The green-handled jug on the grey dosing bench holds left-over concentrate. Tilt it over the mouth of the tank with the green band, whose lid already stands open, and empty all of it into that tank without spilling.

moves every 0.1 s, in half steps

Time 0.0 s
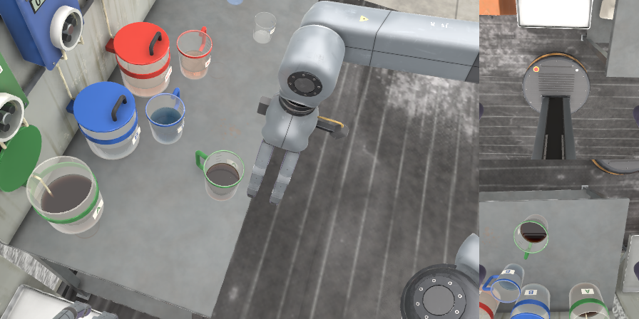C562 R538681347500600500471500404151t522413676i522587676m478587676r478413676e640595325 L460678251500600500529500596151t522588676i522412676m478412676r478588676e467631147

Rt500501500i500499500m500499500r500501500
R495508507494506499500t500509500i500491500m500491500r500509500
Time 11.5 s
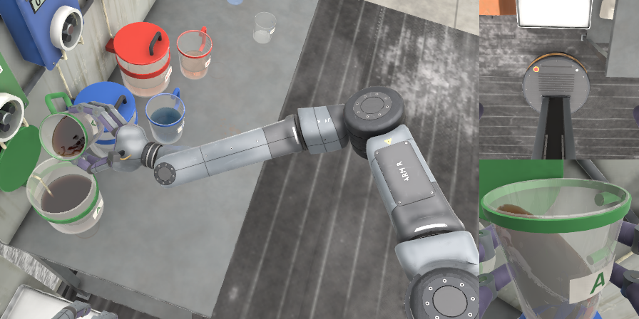C562 R428729379405510531514427567093t522443676i522556676m478552676r478446676e580661356 L460679251500600500529500596151t522588676i522412676m478412676r478588676e467631147

R499498494516500497500
R499498496516500497500
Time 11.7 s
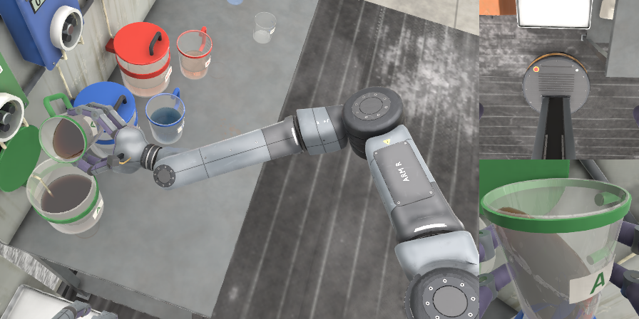C562 R428729379406509531513423562093t522443676i522556676m478552676r478445676e580662356 L460679251500600500529500596151t522588676i522412676m478412676r478588676e467631147

R501496496516500497500
R502496498516500497500
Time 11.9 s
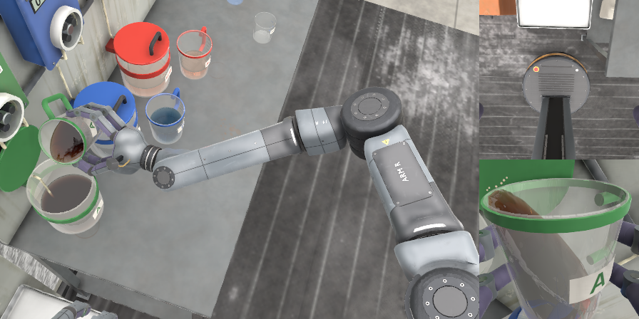C562 R428729379406509532512419558093t522443676i522556676m478552676r478445676e579662356 L460679251500600500529500596151t522588676i522412676m478412676r478588676e467631147

R502496498516500499500
R502496498516500499500e490498500
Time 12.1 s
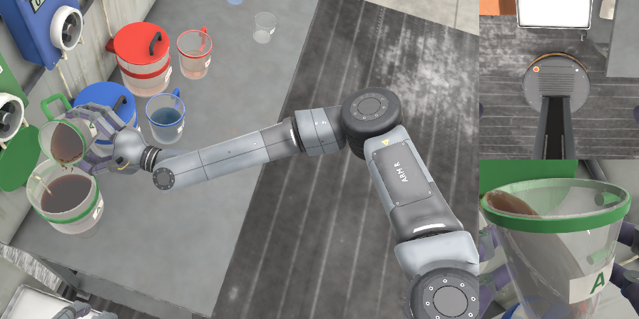C562 R428729378406507532512416553093t522443676i522556676m478552676r478445676e579662356 L460679251500600500529500596151t522588676i522412676m478412676r478588676e467631147

R502498498516500497500
R500496498516500497500
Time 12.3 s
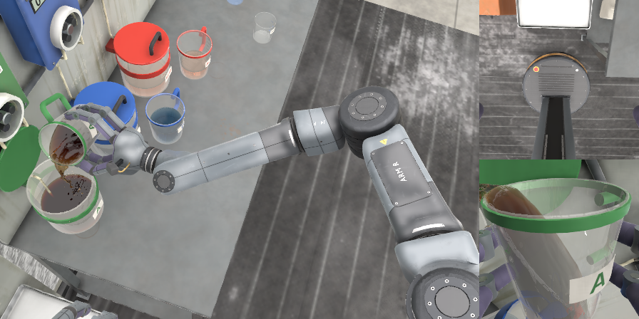C562 R428729378406507533510413547093t522443676i522556676m478552676r478445676e578661356 L460679251500600500529500596151t522588676i522412676m478412676r478588676e467631147

R499498496516500497500
R499494496516500497500
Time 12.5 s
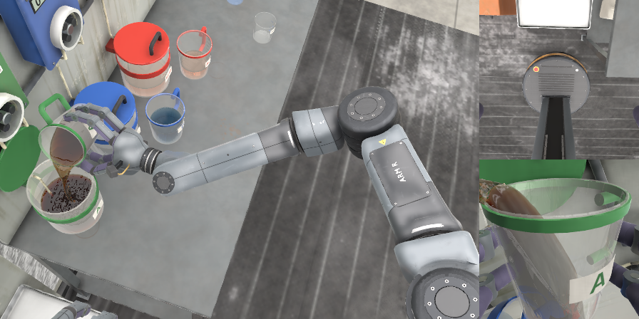C562 R428729378406506533509410542093t522443676i522555676m478552676r478445676e578661356 L460679251500600500529500596151t522588676i522412676m478412676r478588676e467631147

R501494496516500497500
R501496494516500497500
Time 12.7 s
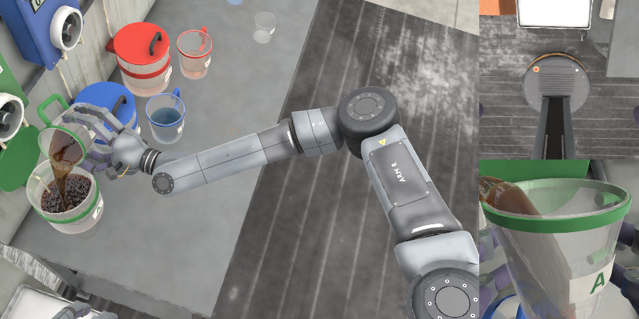C562 R428728378406505534508407537093t522443676i522556676m478552676r478445676e578661356 L460679251500600500529500596151t522588676i522412676m478412676r478588676e467631147

R501498494516500497500
R499496494514500497500
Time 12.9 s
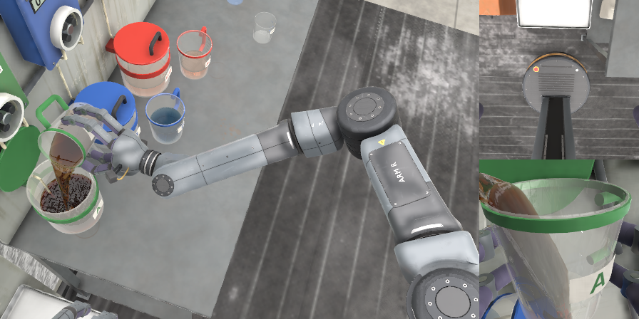C562 R428728377406504534507405531093t522443676i522556676m478552676r478445676e577662356 L460679251500600500529500596151t522588676i522412676m478412676r478588676e467631147

R499496494514500497500
R500496492516500497500
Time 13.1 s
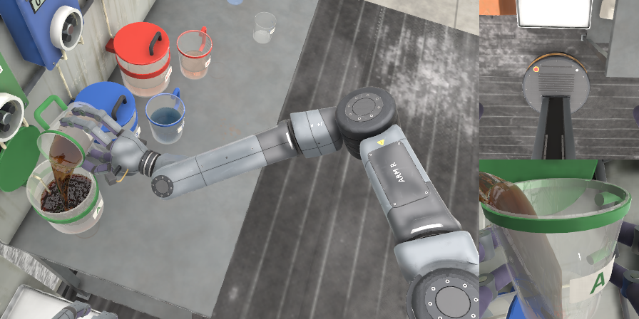C562 R427728377406504534506404526093t522443676i522556676m478552676r478446676e577662355 L460679251500600500529500596151t522588676i522412676m478412676r478588676e467631147

R500496492516500497500
R501494494516500499500
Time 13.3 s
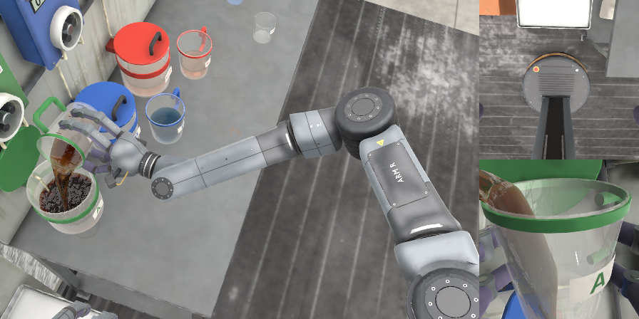C562 R427728376406503534504402520093t522443676i522556676m478552676r478446676e577662355 L460679251500600500529500596151t522588676i522412676m478412676r478588676e467631147

R501496494518500496500
R498498492518500496500
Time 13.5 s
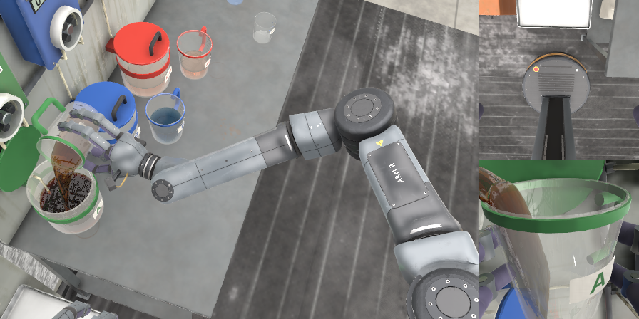C562 R428728376406502535504401515093t522443676i522556676m478552676r478446676e577662355 L460679251500600500529500596151t522588676i522412676m478412676r478588676e467631147

R498494490518500496500
R500494490522500495500
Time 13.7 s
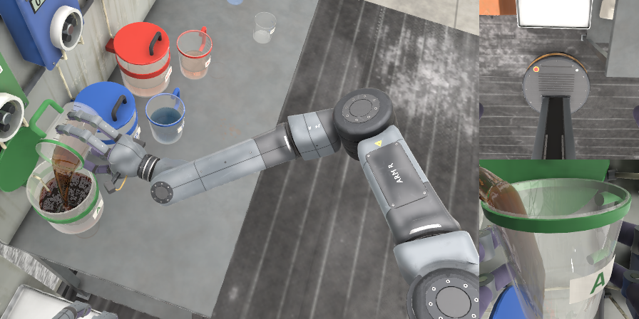C562 R427727375406501535501400507093t522443676i522556676m478552676r478446676e576662355 L460679251500600500529500596151t522588676i522412676m478412676r478588676e467631147

R497494488523500495500
R497496486523500495500
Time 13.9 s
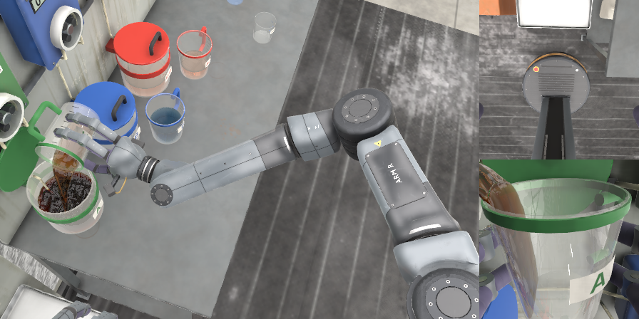C562 R427726373406499535500400497093t522443676i522556676m478552676r478446676e576662355 L460679251500600500529500596151t522588676i522412676m478412676r478588676e467631147

R497496484525500495500
R499498484525500495500
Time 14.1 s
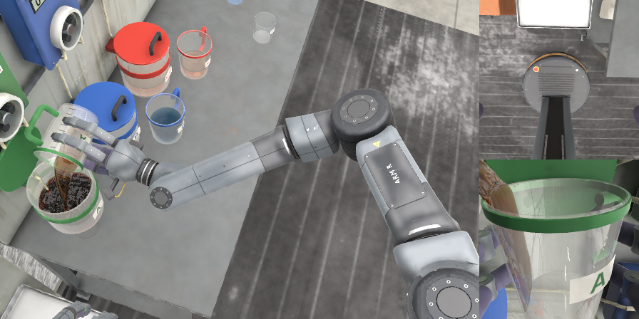C562 R427726372406498535497401487093t522443676i522556676m478553676r478446676e575662355 L460679251500600500529500596151t522588676i522412676m478412676r478588676e467631147

R499498484523500495500
R497498486522500495500e492494500
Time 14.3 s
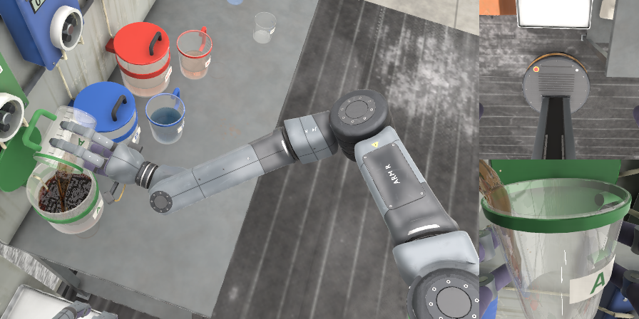C562 R426726370406497534495402478093t522443676i522556676m478553676r478446676e574663355 L460679251500600500529500596151t522588676i522412676m478412676r478588676e467631147

R498496492512500497500
hold
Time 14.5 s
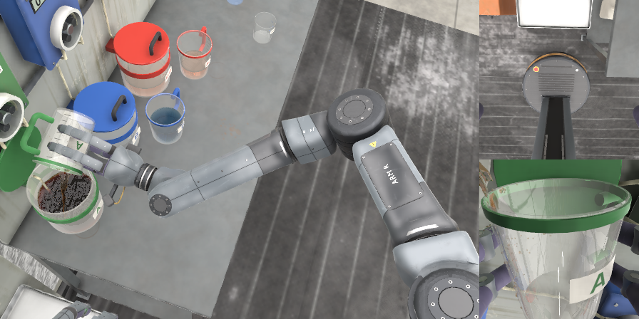C562 R426725369406496534494404473093t522443676i522556676m478553676r478446676e573662355 L460679251500600500529500596151t522588676i522412676m478412676r478588676e467631147

hold
hold
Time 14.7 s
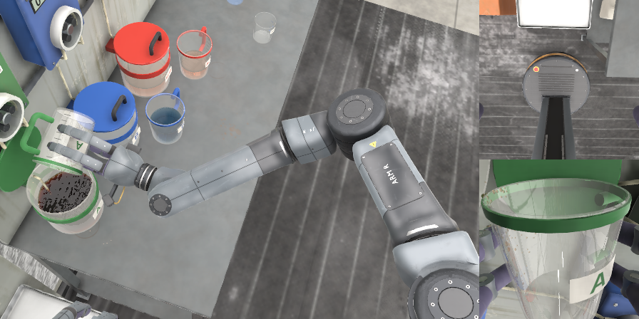C562 R426726369406496534494404473093t522443676i522556676m478553676r478446676e573662355 L460679251500600500529500596151t522588676i522412676m478412676r478588676e467631147

R500500500
hold
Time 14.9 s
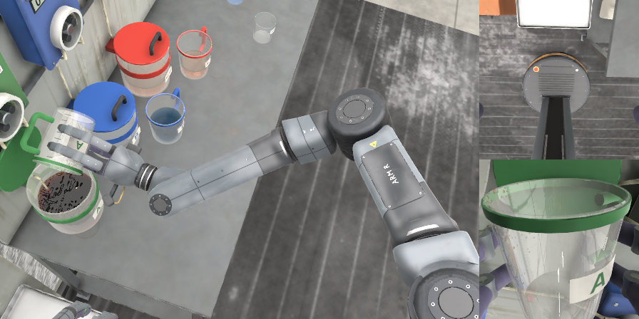C562 R426726369406496534494404473093t522443676i522556676m478553676r478446676e573662355 L460679251500600500529500596151t522588676i522412676m478412676r478588676e467631147

hold
hold
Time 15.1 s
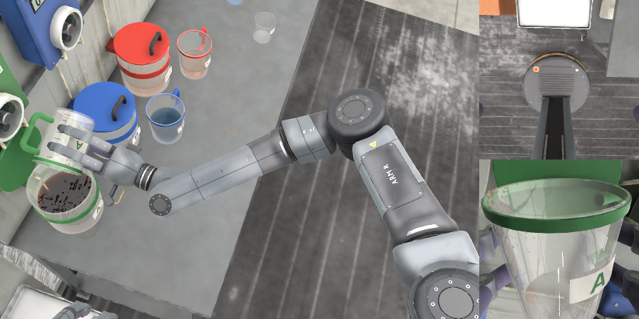C562 R426726369406496534494404473093t522443676i522556676m478553676r478446676e573662355 L460679251500600500529500596151t522588676i522412676m478412676r478588676e467631147

hold
hold
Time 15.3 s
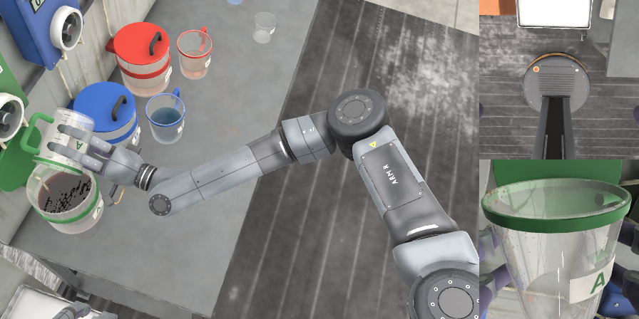C562 R426726369406496534494404473093t522443676i522556676m478553676r478446676e573662355 L460679251500600500529500596151t522588676i522412676m478412676r478588676e467631147

hold
hold
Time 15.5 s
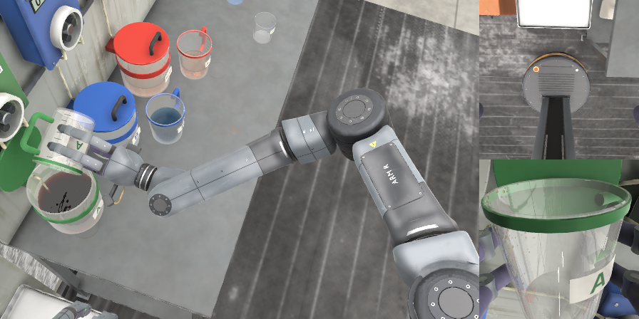C562 R426726369406496534494404473093t522443676i522556676m478553676r478446676e573662355 L460679251500600500529500596151t522588676i522412676m478412676r478588676e467631147

hold
hold
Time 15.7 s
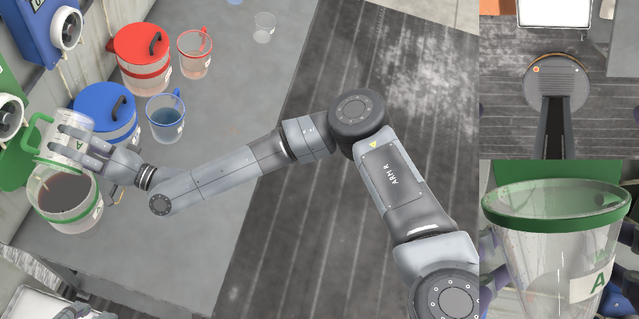C562 R426726369406496534494404473093t522443676i522556676m478553676r478446676e573662355 L460679251500600500529500596151t522588676i522412676m478412676r478588676e467631147

hold
hold
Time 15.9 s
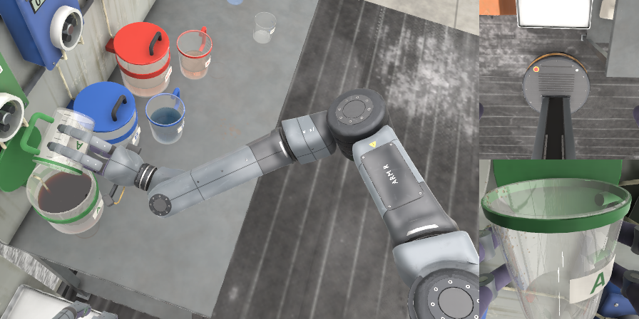C562 R426726369406496534494404473093t522443676i522556676m478553676r478446676e573662355 L460679251500600500529500596151t522588676i522412676m478412676r478588676e467631147

hold
hold
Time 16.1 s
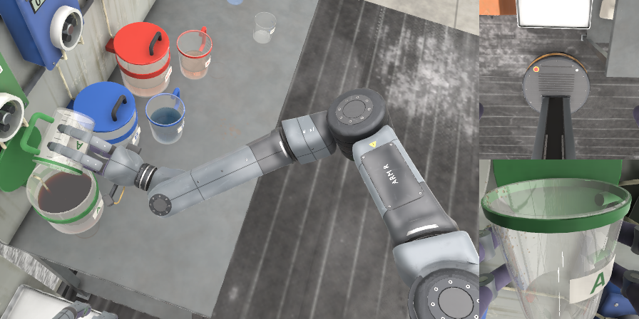C562 R426726369406496534494404473093t522443676i522556676m478553676r478446676e573662355 L460679251500600500529500596151t522588676i522412676m478412676r478588676e467631147

hold
R504500507486500503500
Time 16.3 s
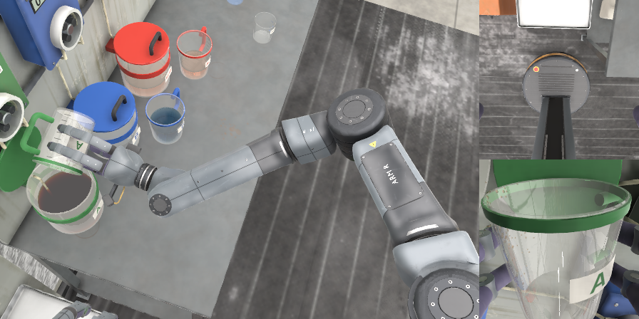C562 R426726369406496534494404473093t522443676i522556676m478553676r478446676e573662355 L460679251500600500529500596151t522588676i522412676m478412676r478588676e467631147

R506502517473500506500
R505504522467500507500
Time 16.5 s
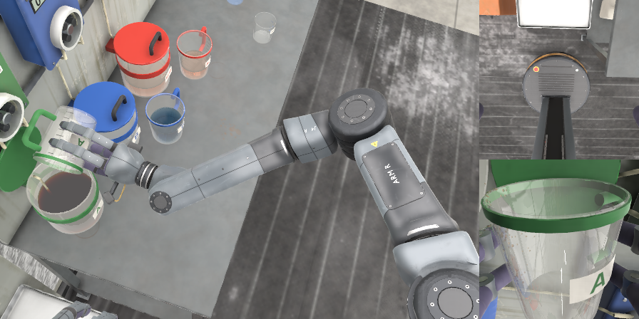C562 R427726371406498535496401483093t522443676i522556676m478553676r478446676e574662355 L460679251500600500529500596151t522588676i522412676m478412676r478588676e467631147

R504504520465500508500
R504504518463500508500
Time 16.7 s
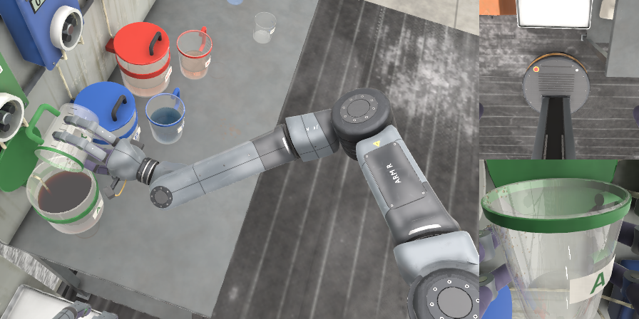C562 R427727373406500535499400497093t522443676i522556676m478553676r478446676e575662355 L460679251500600500529500596151t522588676i522412676m478412676r478588676e467631147

R503504516463500510500
R505506513465500509500
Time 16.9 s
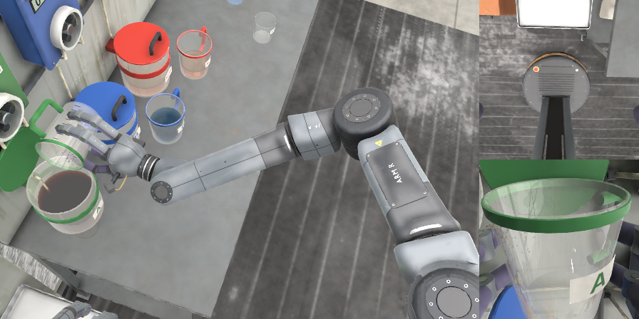C562 R427727375406502535503401512093t522443676i522556676m478553676r478446676e576662355 L460679251500600500529500596151t522588676i522412676m478412676r478588676e467631147

R504504511465500508500
R502500510465500508500
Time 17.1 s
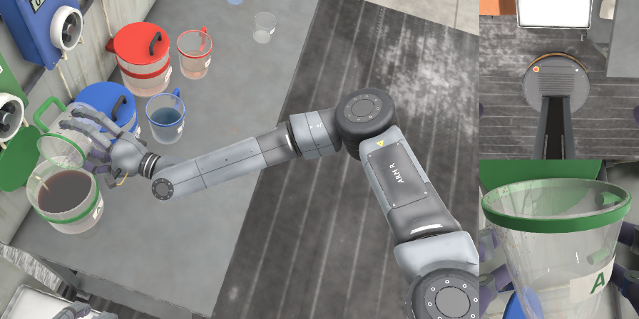C562 R428728377406503534506403525093t522443676i522556676m478553676r478446676e577662355 L460679251500600500529500596151t522588676i522412676m478412676r478588676e467631147

R508500509465500508500
R527500500467500507500
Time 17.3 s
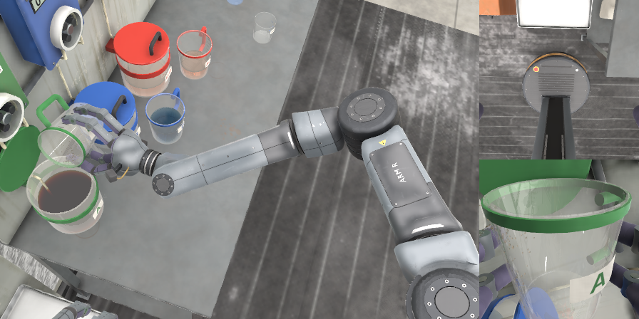C562 R428728377406505534508407535093t522443676i522556676m478553676r478446676e578662356 L460679251500600500529500596151t522588676i522412676m478412676r478588676e467631147

R550498493467498507500
R566496492466498505500
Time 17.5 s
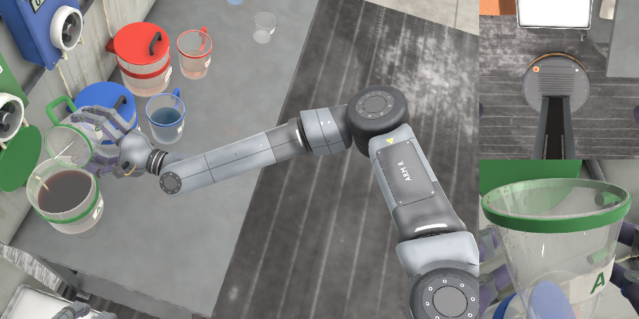C562 R433729377406508533510414550093t522443676i522556676m478553676r478446676e583660356 L460679251500600500529500596151t522588676i522412676m478412676r478588676e467631147

R574498494466496503500
R577506496464494502500
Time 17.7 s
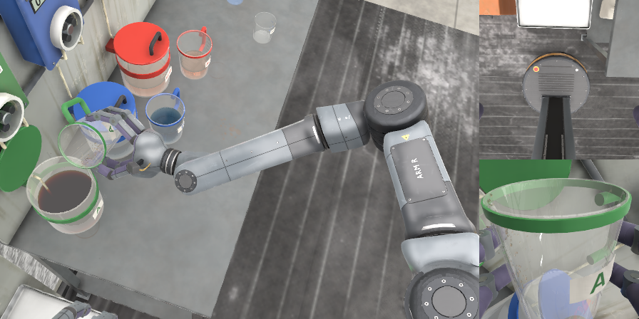C562 R442728376405511530511422561093t522443676i522556676m478553676r478446676e591656357 L460679251500600500529500596151t522588676i522412676m478412676r478588676e467631147

R577512498464492502500
R579514497465490501500
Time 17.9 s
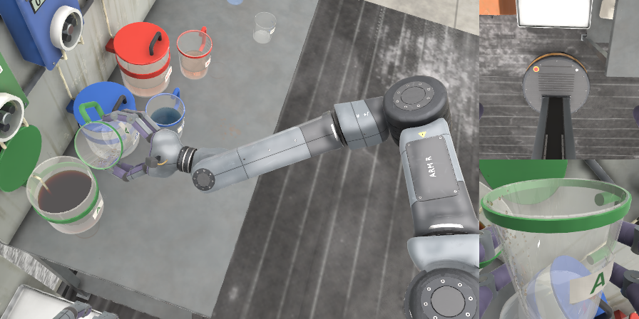C562 R450730376405515526509432572093t522443676i522556676m478553676r478446676e598652357 L460678251500600500529500596151t522588676i522412676m478412676r478588676e467631147

R580518499465488499500
R580522501465486499500
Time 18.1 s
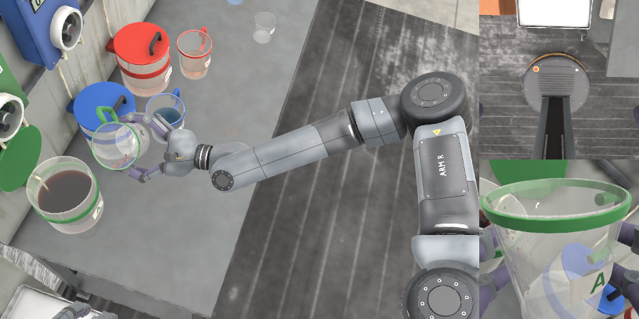C562 R459732376404518519505442581093t522443676i522556676m478553676r478446676e604648357 L460679251500600500529500596151t522588676i522412676m478412676r478588676e467631147

R582524503467486499500
R580526503467486501500
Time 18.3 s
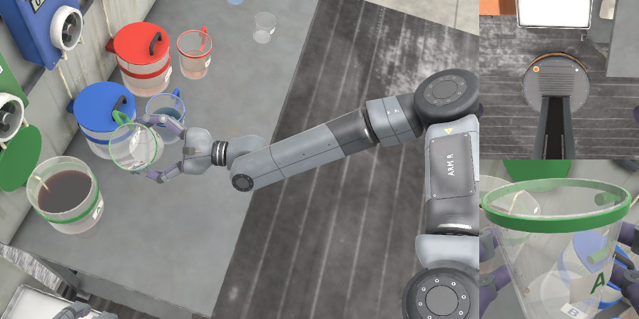C562 R466734376403521514502450587093t522443676i522556676m478553676r478446676e609645356 L460679251500600500529500596151t522588676i522412676m478412676r478588676e467631147

R576528502470484502500
R578534502470482502500
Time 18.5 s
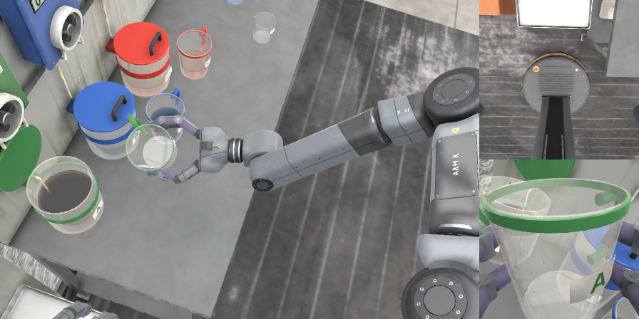C562 R477738376403522504495464593093t522443676i522556676m478553676r478446676e612643355 L460678251500600500529500596151t522588676i522412676m478412676r478588676e467631147

R585540504468482503500
R589546504468480503500
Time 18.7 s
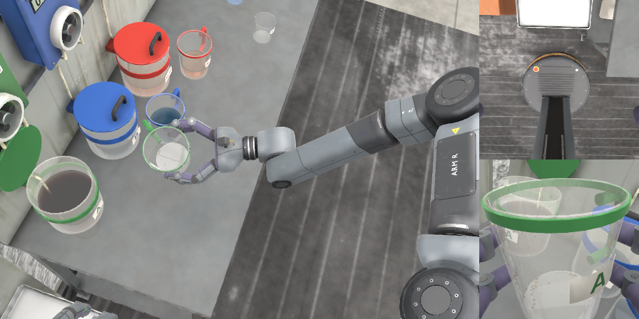C562 R484741376402522497491472596093t522443676i522556676m478553676r478446676e612642355 L460679251500600500529500596151t522588676i522412676m478412676r478588676e467631147

R591550505470480504500
R591558505472482504500
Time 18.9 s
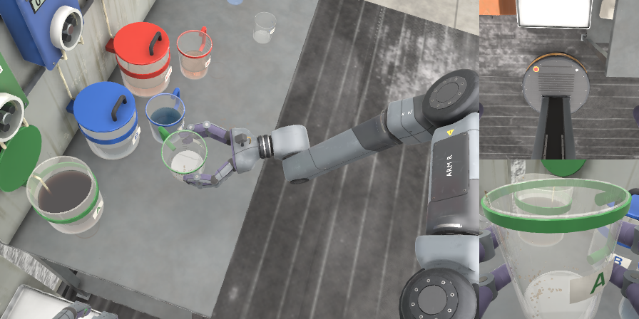C562 R496748376403519485482486597093t522443676i522556676m478553676r478446676e612645355 L460679251500600500529500596151t522588676i522412676m478412676r478588676e467631147

R587564506477482505500
R577570508482486504500
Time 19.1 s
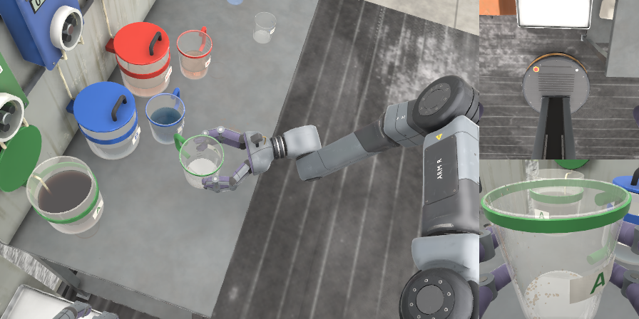C562 R506755377404516476475495597093t522443676i522556676m478553676r478446676e609650355 L460678251500600500529500596151t522588676i522412676m478412676r478588676e467631147

R570576510490490502500e465566497
R551570508e463566498
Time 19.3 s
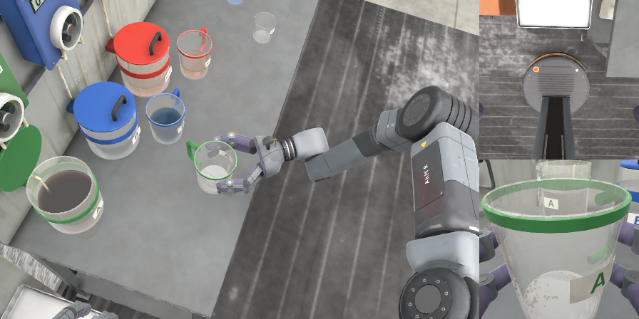C562 R513761378405515472472499596093t522443676i522556676m478553676r478446676e605658355 L460679251500600500529500596151t522588676i522412676m478412676r478588676e467631147

R528558506500498502500
R513544503
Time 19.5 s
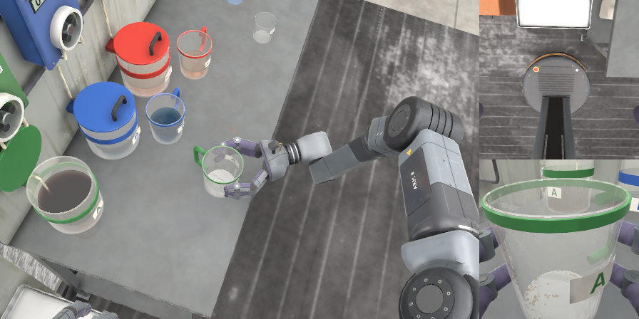C562 R518770378406514470470500595093t522443676i522556676m478553676r478446676e602664354 L460679251500600500529500596151t522588676i522412676m478412676r478588676e467631147

R504528501
R502518500
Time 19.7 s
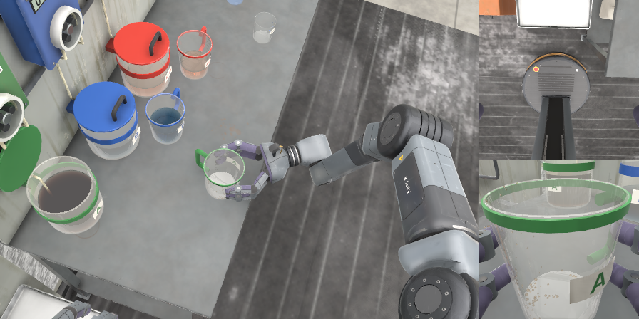C562 R519774379406514470470500595093t522443676i522556676m478553676r478446676e600668354 L460679251500600500529500596151t522588676i522412676m478412676r478588676e467631147

R500512500
R500506500
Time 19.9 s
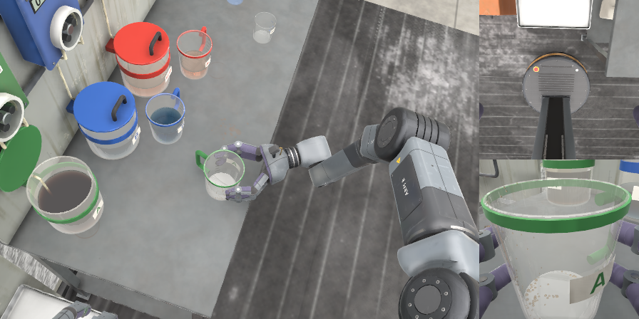C562 R519775379406514470470499595093t522443676i522556676m478553676r478446676e599669353 L460679251500600500529500596151t522588676i522412676m478412676r478588676e467631147

R500502500
hold
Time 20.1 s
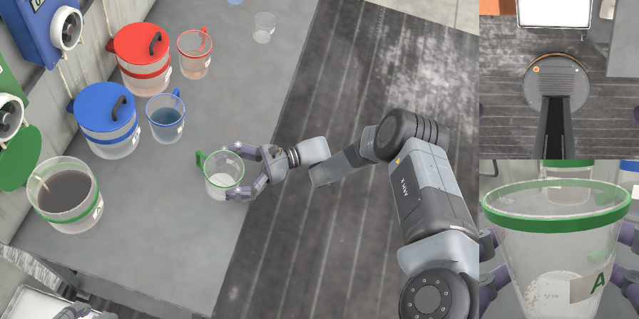C562 R519776379405514471470499595093t522443676i522556676m478553676r478446676e599669353 L460679251500600500529500596151t522588676i522412676m478412676r478588676e467631147

hold
Rt500526497i500462494m500463493r500538493
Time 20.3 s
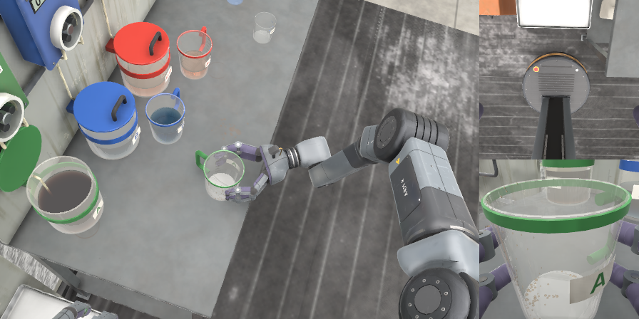C562 R519776379405514471470499595093t522443676i522556676m478553676r478446676e599669353 L460679251500600500529500596151t522588676i522412676m478412676r478588676e467631147

Rt500511500i500484499m500484499r500516499
Rt500499500i500501500m500501500r500499500
